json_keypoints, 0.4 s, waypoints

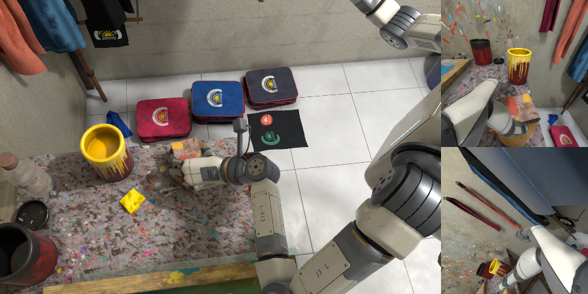R 555 -103 1048, -4 100 -9, 99 3 -12, 96, tips 15 -12 123, 21 106 124, 4 106 125, -13 107 122, -28 104 102. L 443 225 825, 59 -27 -76, -50 -86 -9, 64, tips 17 -6 125, 24 -84 126, 6 -85 126, -10 -43 56, -22 -42 51. Camera 208 472 1658, 21 -35 -91, -79 -61 5
{"right": {"points": [559.8, -222.7, 1058.6, 497.4, -105.0, 1054.7, 612.5, -101.6, 1041.2], "thumb": [14.9, -12.0, 123.1], "index": [21.1, 105.6, 124.2], "middle": [3.9, 106.3, 125.3], "ring": [-12.5, 106.7, 121.6], "little": [-28.1, 104.3, 102.2]}, "left": {"points": [372.3, 256.6, 917.0, 421.7, 188.8, 821.6, 463.8, 260.8, 829.0], "thumb": [17.5, -6.0, 124.6], "index": [23.7, -84.4, 125.7], "middle": [6.3, -85.0, 125.8], "ring": [-10.2, -43.4, 55.6], "little": [-22.1, -42.0, 50.8]}}

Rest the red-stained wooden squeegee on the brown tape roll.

{"right": {"points": [559.7, -222.8, 1058.8, 497.3, -105.1, 1054.9, 612.4, -101.6, 1041.4]}, "left": {"points": [373.0, 256.8, 920.7, 414.5, 175.2, 823.9, 472.8, 274.9, 834.2], "thumb": [15.5, 13.0, 122.7], "index": [23.7, -105.8, 123.7], "middle": [6.3, -107.3, 124.7], "ring": [-10.2, -42.4, 58.6], "little": [-22.1, -41.0, 53.8]}}
